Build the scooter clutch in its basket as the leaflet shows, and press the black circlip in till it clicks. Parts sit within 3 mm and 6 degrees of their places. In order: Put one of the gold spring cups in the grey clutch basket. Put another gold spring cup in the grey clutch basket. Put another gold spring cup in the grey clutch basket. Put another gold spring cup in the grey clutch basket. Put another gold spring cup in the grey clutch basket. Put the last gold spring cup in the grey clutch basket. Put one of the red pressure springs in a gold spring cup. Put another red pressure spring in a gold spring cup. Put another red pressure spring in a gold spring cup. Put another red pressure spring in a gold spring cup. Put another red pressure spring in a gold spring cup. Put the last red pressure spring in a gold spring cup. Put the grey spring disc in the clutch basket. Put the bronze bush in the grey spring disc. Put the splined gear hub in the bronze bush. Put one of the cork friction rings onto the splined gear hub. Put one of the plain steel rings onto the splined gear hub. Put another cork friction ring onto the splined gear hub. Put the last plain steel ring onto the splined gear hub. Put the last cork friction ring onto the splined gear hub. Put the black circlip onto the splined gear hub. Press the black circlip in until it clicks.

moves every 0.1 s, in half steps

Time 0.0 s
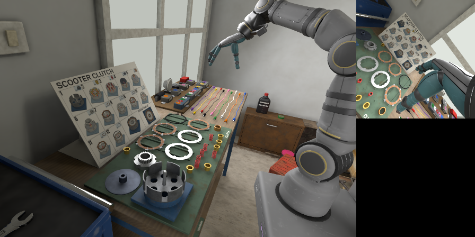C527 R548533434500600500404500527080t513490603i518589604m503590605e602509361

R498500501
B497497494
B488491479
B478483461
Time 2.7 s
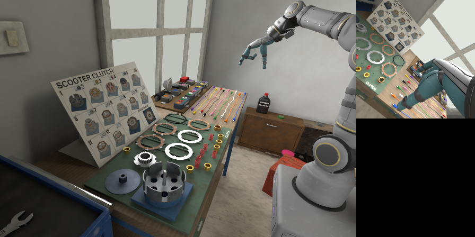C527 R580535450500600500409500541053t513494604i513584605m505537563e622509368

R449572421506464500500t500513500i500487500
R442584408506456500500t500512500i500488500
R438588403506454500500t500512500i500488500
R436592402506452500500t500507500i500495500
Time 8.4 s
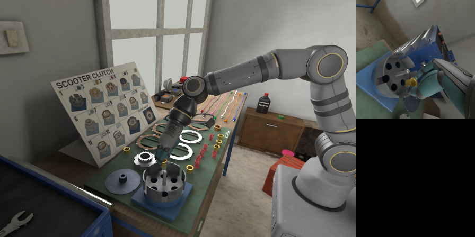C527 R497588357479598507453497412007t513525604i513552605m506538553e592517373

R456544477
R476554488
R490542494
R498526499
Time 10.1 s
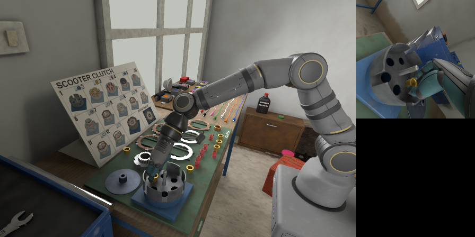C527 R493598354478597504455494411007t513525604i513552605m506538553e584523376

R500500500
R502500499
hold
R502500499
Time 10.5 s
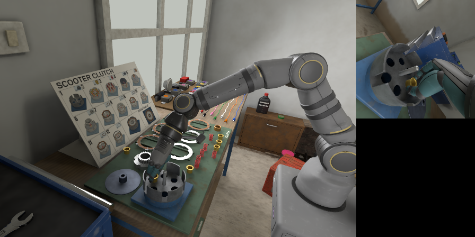C527 R493598354478597504455494411007t513525604i513552605m506538553e584523376

hold
hold
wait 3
R502500499
hold
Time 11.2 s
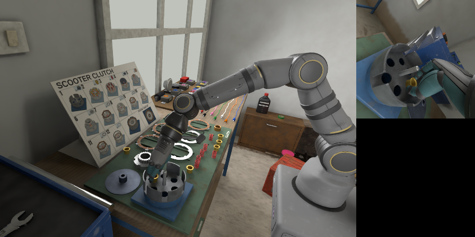C527 R493598354478597504455494411007t513525604i513552605m506538553e584523376

hold
hold
Rt501507499i501493498
Rt500502500i500498500
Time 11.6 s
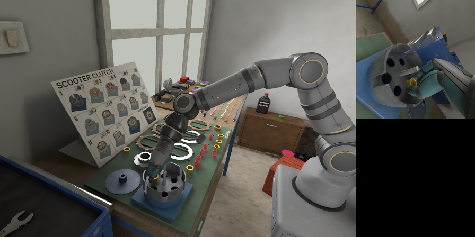C527 R493598354478597504455494411007t513525604i513552605m506538553e584523376

Rt500499500i500501500
Ri500501500
Rt500498500i500502500
Ri500502500
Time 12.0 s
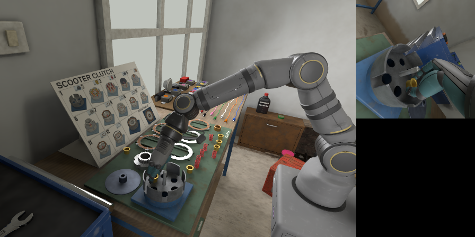C527 R493599354478597504455494411010t512523604i513554605m506538553e584523376

Rt500496500i500504500
Ri500504500m500500501
Ri500504500m500499505
Ri500503500
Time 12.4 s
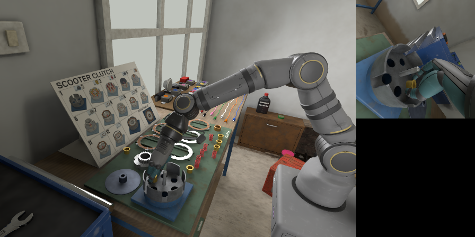C527 R493599354478597504455494411016t512520604i513558605m506538554e584523376

R501494502m500500505
R501474502m500500505
R503452503t501497500i500503500
R509440510499496496500m500499504
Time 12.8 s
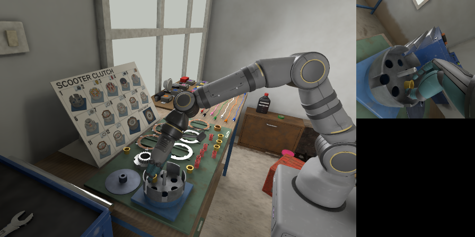C527 R493596354478597504455494411017t512519604i513560605m506537560e585522376

R519442518500492492500
R536456532498486484500
R554472545496480478500
R567490556496476472500
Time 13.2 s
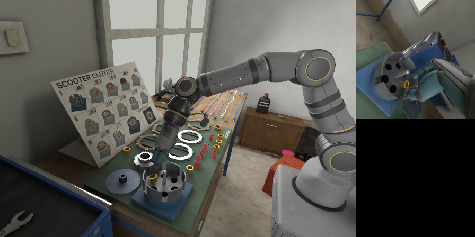C527 R498588357484599502461496408020t513517604i513562605m506536563e588521376

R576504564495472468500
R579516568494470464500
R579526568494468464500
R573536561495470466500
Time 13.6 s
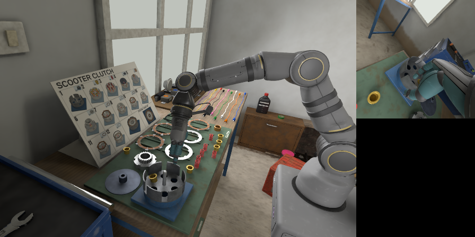C527 R510590367501600499475499403020t513517604i513562605m506536563e587522380

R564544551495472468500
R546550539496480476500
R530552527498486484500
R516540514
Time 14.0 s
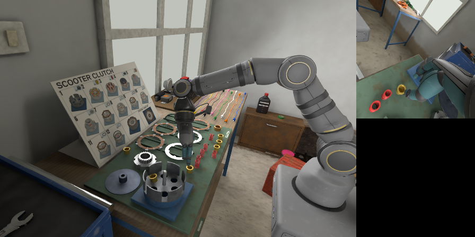C527 R519597374515599498487500401020t513517604i513562605m506536563e584526384

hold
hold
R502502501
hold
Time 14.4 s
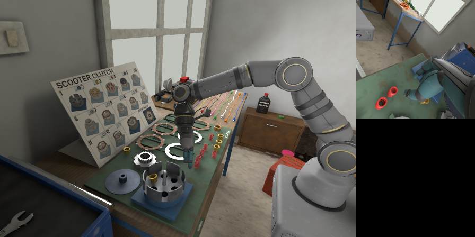C527 R520600375517599498489500401020t513517604i513562605m506536563e583527385

hold
R502480499500506500500
R504462499501512502500
R506454498503524503500
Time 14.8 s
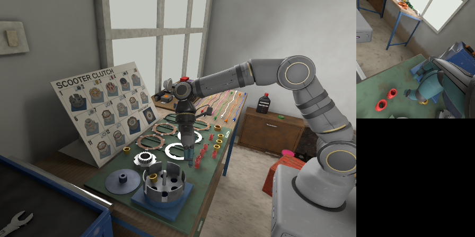C527 R520597375516599497485500401020t513517604i513562605m506536563e584526384

R510456497504536507500
R514464496504544507500
R515468496505548509500
R517470495505550509500
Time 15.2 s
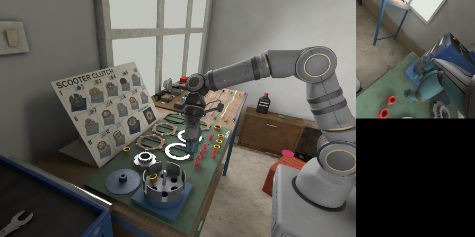C527 R522591374512599497463501407020t513517604i513562605m506536563e592519381

R517472493505550509500
R519472493505550509500
R519472493507550509500
R519472493507550509500
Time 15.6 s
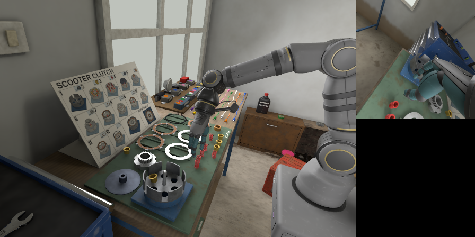C527 R525587373506600497439502421020t513517604i513562605m506536563e603513374

R519472493507550509500
R519472493505548509500
R519474493505546509500
R515480494504534505500
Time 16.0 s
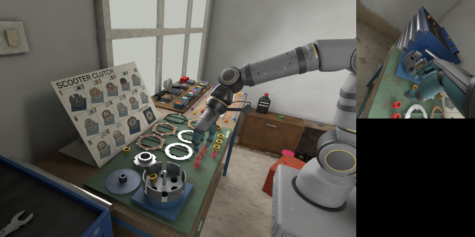C527 R527583371501600499421500439020t513517604i513562605m506536563e614509366

hold
hold
hold
hold
hold
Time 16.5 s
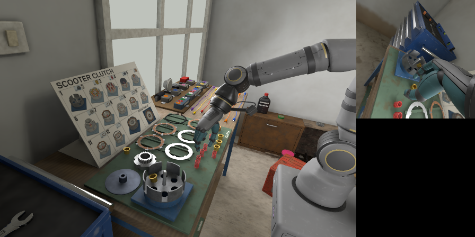C527 R528582371500600500417500444020t513517604i513562605m506536563e617509364

R479516506496508499500
R456534512491518498500
R432552517486528495500
R418564518482534495500
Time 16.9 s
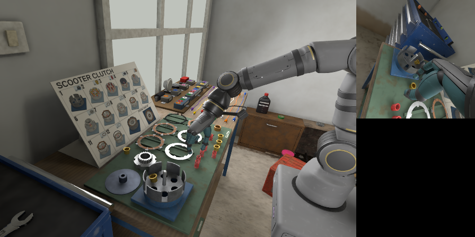C527 R521587372502600495412499452020t513517604i513562605m506536563e612510367

R412570520482538495500
R410572520482540495500
R420564518484536496500
R434552516487530497500
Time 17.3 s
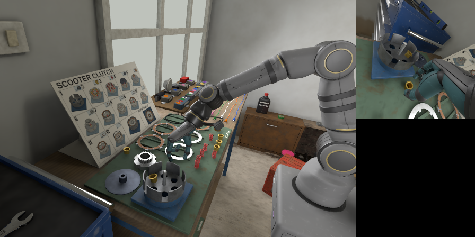C527 R508598375503599485405499470020t513517604i513562605m506536563e599514375

R457534510
hold
hold
R498502501
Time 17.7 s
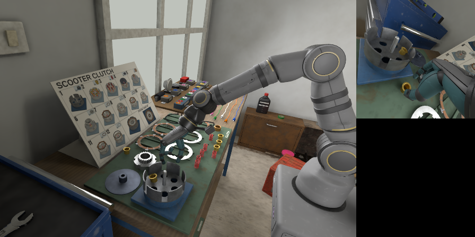C527 R504601375502598483403498476020t513517604i513562605m506536563e594517377

hold
hold
R504510501
R506520500
R506528500
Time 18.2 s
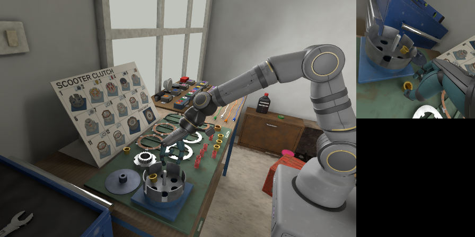C527 R505603375502598483403498476020t513517604i513562605m506536563e594517378

R504528501t500502500i500498500
R502522501t500504500i500495500
R501516502
R500510500t500504500i500495500
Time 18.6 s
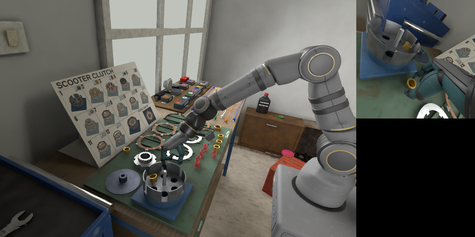C527 R505606375502598483403498476015t513520604i513558605m506536563e593518379

Ri500495500
Rt500503500i500495500
Rt500503500i500495500
R501500502i500495500
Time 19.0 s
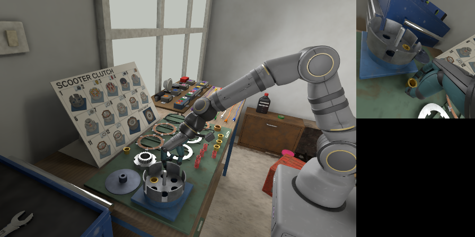C527 R505607375502598483403498476010t513522604i513553606m506536563e593518379

Rt500499500i500498500
Rt500503500i501496499m500500499
R501496502t500508498i501493497m500500498
R501480502t500511497i501491496m500500497
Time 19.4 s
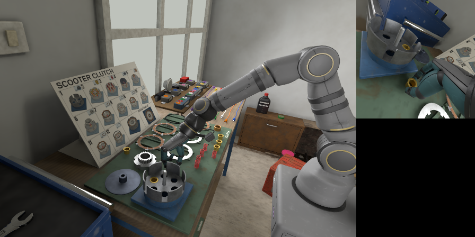C527 R505607375502598483403498476008t513523604i513551605m506536561e593518379

R500460500i501492497
R499436498t501510497i502491497m500500497
R500422494500496500500m500500497
R502424485498484499500t501509498
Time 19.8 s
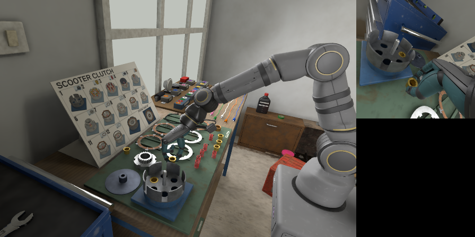C527 R505597375502598483403498475007t513524604i514551605m506536558e595516377

R501434475498470499500m500500497
R503450464496460499500
R502460456496454499500
R503470451496452501500m500500498
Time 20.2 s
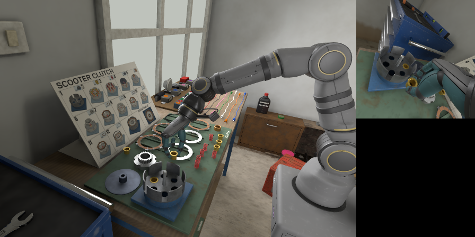C527 R505589369506598482410498456007t513524604i514551605m506536556e596516376

R502474448496452501500
R504480445496452501500
R503482443494452500500m500501498
R503486443494450500500
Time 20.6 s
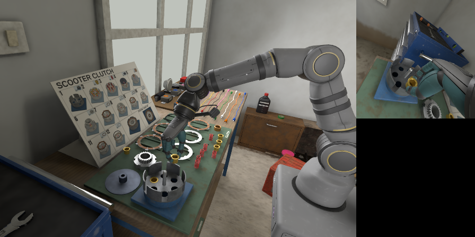C527 R506586360511598482425496434007t513524604i514551605m506537553e593518377

R503490443496450499500
R503496441496452499500
R503504443496454499500
R503522449496460501500
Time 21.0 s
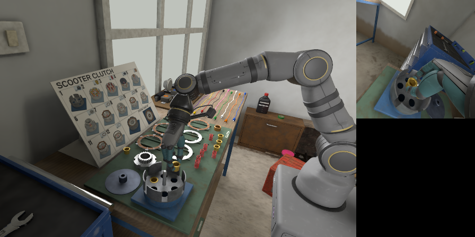C527 R507586351516597483444495417007t513524604i514551605m506538553e587521377

R503540458496466501500
R503554474
R503560487498488501500t502510498
R501546496
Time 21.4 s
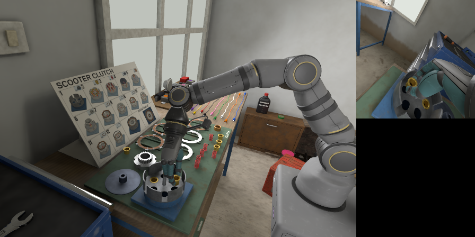C527 R507594347517597484455494411007t514524604i514551605m506538553e583525378

hold
hold
hold
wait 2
R501502502502500499500
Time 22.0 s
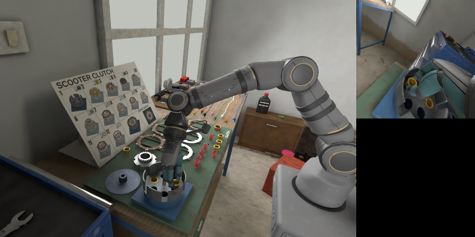C527 R507596347517597484455494411007t514524604i514551605m506538553e581526379

R499504502503500497500
R499508502
R499510502
R501510502502500499500
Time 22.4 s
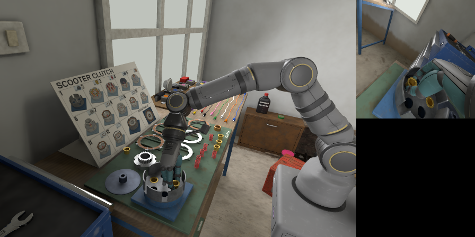C527 R507597347518597486455495411007t514524604i514551605m506538553e581527378

R501508502
hold
hold
hold
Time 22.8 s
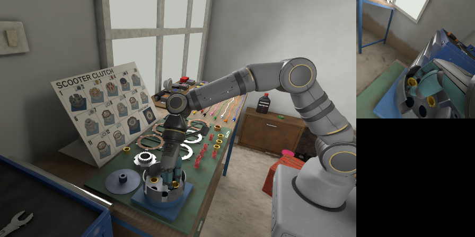C527 R507599347518597486455496411007t514524604i514551605m506538553e580527378

hold
Rt500505499i500495499
Rt499500500i500499500
Rt500499500i500501500
Rt500498500i500501500
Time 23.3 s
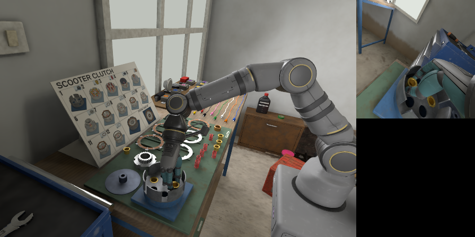C527 R507599347518597486455496411010t514523604i514553605m506537553e580527378

Rt500498500i500502500
Rt500497500i500503500
Rt500497500i500503500
hold
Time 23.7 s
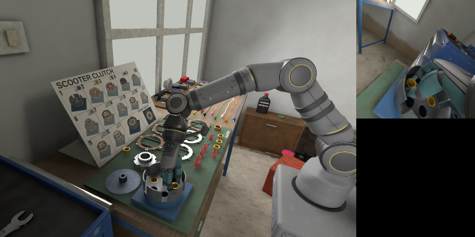C527 R507599347518597486455496411013t514520604i514556605m506537553e580527378

hold
Ri500501500m500500502
Ri500502500m500500505
Rt499499500i499503500m500499507
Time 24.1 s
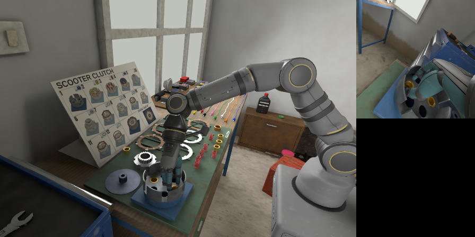C527 R507599347518597486455496411015t514519604i513558605m506537556e580527378

R501486502m500499506
R501462502m499500505
R507446509500502500500t500497500i500503500
R514440519500506500500i500503500
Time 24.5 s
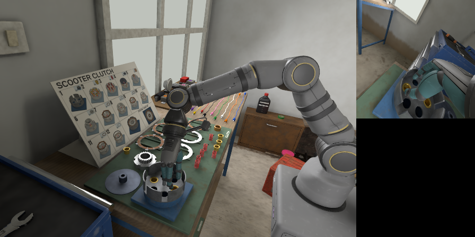C527 R507593347518597486455496411018t513518604i513561605m505537561e582526378

R527450538500514500500t500498500m500500501
R541466559502520499500
R553484581502528499500
R564500598502534499500
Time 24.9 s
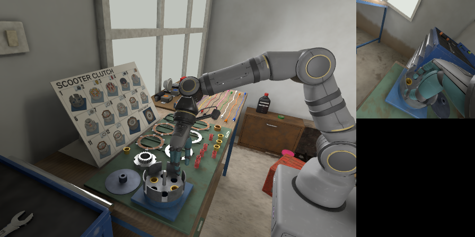C527 R513588357517597485445497417020t513516604i513562605m505537562e590520378

R574512610502540499500
R578520618504542499500
R580522619504542499500
R580524619504542499500
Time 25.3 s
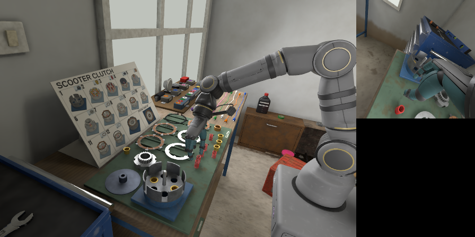C527 R525591374513598483428498431020t513516604i513562605m505537562e601514378

R580524619504542499500
R580524619504542499500
R580524619504542499500
R580524619504542499500
